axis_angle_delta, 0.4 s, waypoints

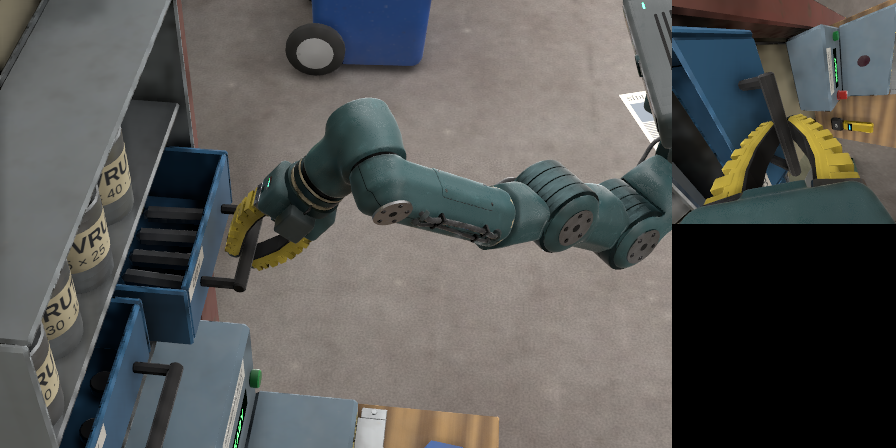R 454 -448 1349, 20 -57 -80, -27 75 -60, 11. Base. Camera 1229 59 2293, -64 -32 -70, -44 90 0

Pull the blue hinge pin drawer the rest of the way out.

position: -0.4 1.2 0.0; rotation: -0.75 -0.63 0.18 0.1; gripper: 0.0
base: 0.0 0.0 0.0
